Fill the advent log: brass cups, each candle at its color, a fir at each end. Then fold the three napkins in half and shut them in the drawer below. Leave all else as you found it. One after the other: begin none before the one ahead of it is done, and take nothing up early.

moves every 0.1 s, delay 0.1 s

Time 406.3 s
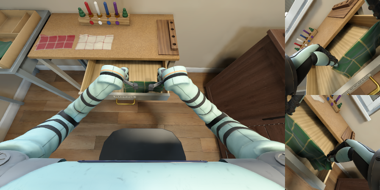C568 R524615317500600500494500600000t513534606i518542606m503539606e582609263 L480615317500600500496500400000t512466606i518457606m503458606e422608264 E500555

R500514508 L500515508499500500500
R500514510499500500500 L500513510
R500513512498500501500 L500513511499500500500
R500512512 L500512512498500500500
R501512513499500500500 L500511513
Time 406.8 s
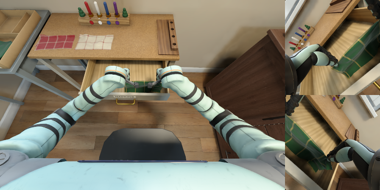C568 R524624322500600497494503600000t513534606i518542606m503539606e585607265 L480624323500600498496497400000t512466606i518457606m503458606e419606265 E500555

R501512513 L500511513
R500511513 L499511513499500500500
R500511513500500500500 L500511513
R500511514499500500500 L500510513
R500511514 L500511514
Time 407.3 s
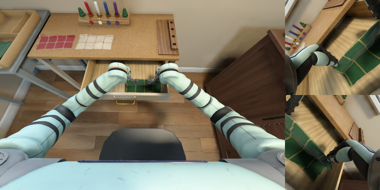C568 R524631330501600496494504600000t513534606i518542606m503539606e586605268 L480632330499600495496495400000t512466606i518457606m503458606e419604268 E500555

R500511513 L500511514499500500500
R500510513 L500510513e501494509
R500510514499500500500 L500510513
R500510514 L499510514500500500500
R500510515 L500509515499500500500
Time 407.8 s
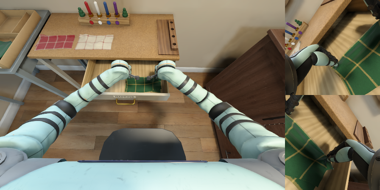C568 R524638338501600494494506600000t513534606i518542606m503539606e584603272 L480638339499600494496494400000t512466606i518457606m503458606e420602272 E500555

R500509515499500501500 L500508515
R500507513 L500507513499500499500
R500505511 L500506511
R500504509500500500500 L500504508500500500500
R500503507 L500503506
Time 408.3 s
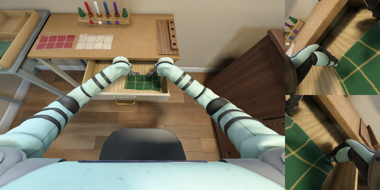C568 R524643346500600492494508600000t513534606i518542606m503539606e581601275 L480644346500600492496492400000t512466606i518457606m503458606e423600276 E500555

R500502504500500500500 L500501504
L500499502500500500500
R500499500 L500499501
hold
hold
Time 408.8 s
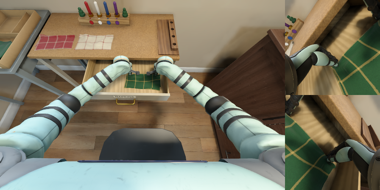C568 R524645348500600492494508600000t513534606i518542606m503539606e580600277 L480645348500600491496491400000t512466606i518457606m503458606e425599277 E500555

Rm501495497 Lm500505497
Rt501508497i499496498m501501498 Lt501491497i499504498m500500498
Rt500496499i500508500m500511501 Lt501504499i500493500m500490500
Rt500487499i499514501m500518500 Lt501513499i500486501m501487500
Rt500485499i499516500m500517500 Lt501514498i500484499m501484500
Lt500513499
Rt500494499i500505499 Lt500506499i500494499m500495500
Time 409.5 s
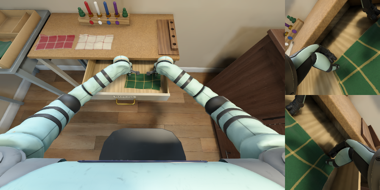C568 R524645348500600492494508600020t512523605i518556606m503556606e580600277 L480645348500600491496491400020t513476605i518444606m504444605e425599277 E500555

Li500498500
hold
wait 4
R500497500 L500498500
L500497500
hold
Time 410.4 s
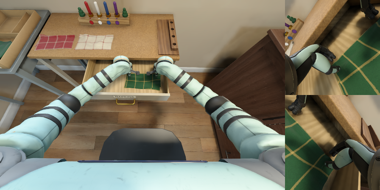C568 R524644348500600492494508600027t513519604i518558605m503559606e580600277 L480645348500600491496491400027t513480604i518441605m503441606e425599277 E500555

R500498500
L499498500
hold
R500498500 L500498500
hold
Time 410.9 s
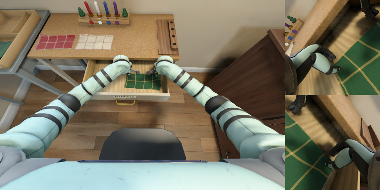C568 R524644348500600492494508600027t513519604i518558605m503559606e580600277 L480644349500600491496491400027t513480604i518441605m503441606e425599277 E500555

hold
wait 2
R501496499 L500496499
R501493499501500500500 L500493499501500500500
R500490499502500500500e503497503 L500490499502500500500
R500488499503500500500 L500489499503500500500
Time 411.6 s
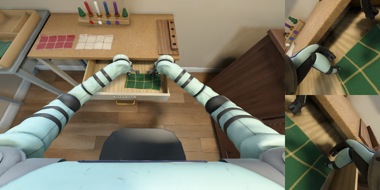C568 R524643349500600493494507600027t513519604i518558605m503559606e580599277 L480643349500600492496492400027t513480604i518441605m503441606e425598277 E500555

R500487498503500500500 L500487499504500500500
R500487498504500500500 L499486498504500500500
R500488499503500500500 L500488498503500500500
R500490499502500500500 L501490499502500500500
R500493499502500500500 L500493499
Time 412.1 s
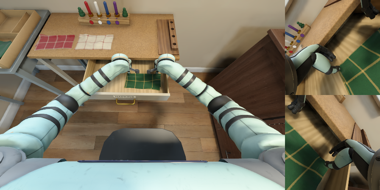C568 R524636349500600499494501600027t513519604i518558605m503559606e582599277 L480637349500600499496499400027t513480604i518441605m503441606e423599277 E500555

R500495499 L500495499501501500500
hold
hold
hold
R500494499 L500494499
R500489499 L500489499e499495504
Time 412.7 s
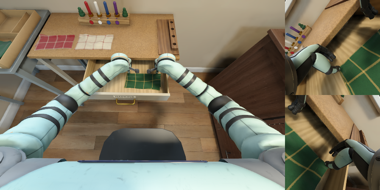C568 R524635349500600500494500600027t513519604i518558605m503559606e582599277 L480635349500600500495500400027t513480604i518441605m503441606e422598277 E500555

R500484498 L500484499e498494505
R500480498 L500479498
R499474498 L500474498
R500470499 L500470499
R500470501 L500470500
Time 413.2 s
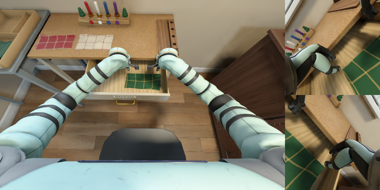C568 R524626348500600500494500600027t513519604i518558605m503559606e582597279 L480626348500600500495500400027t513480604i518441605m503441606e422596279 E500555

R499472504e498489512 L500472503
R499476510499500500500 L500476510499499500500
R500481517498500500500 L500481517498499500500
R500486523498500500500 L499486523498500500500
R500489527499500500500 L499489526
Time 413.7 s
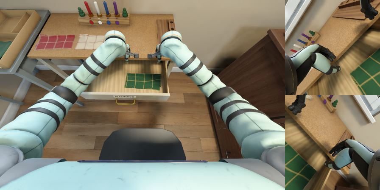C568 R523613353500600498494502600027t513519604i518558605m503559606e580591285 L480613353500600498496498400027t513480604i518441605m503441606e424591285 E500555

R499493528499500500500 L499492528500500500500
R499495528 L500495528500500500500
R500497529 L500497528
R500498529 L499498528
R500498526 L499499526
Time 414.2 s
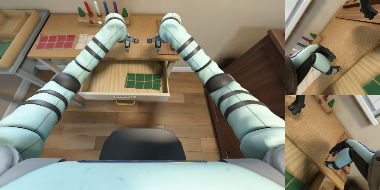C568 R523610369500600496494504600027t513519604i518558605m503559606e573582293 L480610369500600496496496400027t513480604i518441605m503441606e431582293 E500555

R500498524 L499499524
R500499520 L499498520
R500499514 L500498514
R500498509 L500498509
R500498505 L500498505
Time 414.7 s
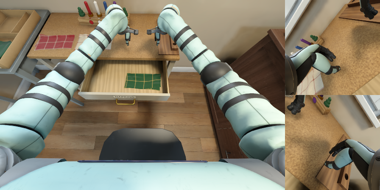C568 R523610382500600496494504600027t513519604i518558605m503559606e566574298 L479610382500600496496496400027t513480604i518441605m503441606e438574298 E500555

L500498501
hold
hold
hold
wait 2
B501505500
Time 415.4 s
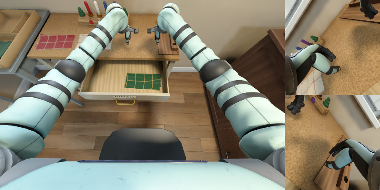C568 R523610384500600497494503600027t513519604i518558605m503559606e565573299 L479610383500600497496497400027t513480604i518441605m503441606e439573298 E500555

B504515500
B508526500
B510535500
B512544501
B515551501
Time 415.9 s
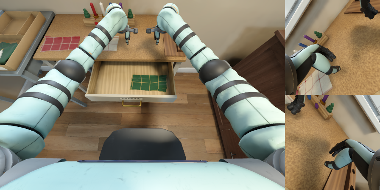C568 R522610384500600496494504600027t513519604i518558605m503559606e566573299 L478610383500600497496497400027t513480604i518441605m503441606e440573298 E500555

B517556500
B517560500
B517562501
B518562501
B518561501
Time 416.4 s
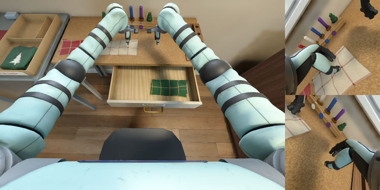C568 R523610384500600497494503600027t513519604i518558605m503559606e568573298 L479610383500600497496497400027t513480604i518441605m503441606e442573297 E500555

B516557501
B515552500
B513545500
B510536501
B507527501
